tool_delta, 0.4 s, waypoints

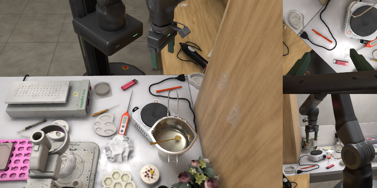R 85 569 622, 12 99 -2, -60 6 -80, 89. Camera 789, 1 78 62, 100 -1 0

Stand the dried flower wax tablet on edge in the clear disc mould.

R507641533495510490495
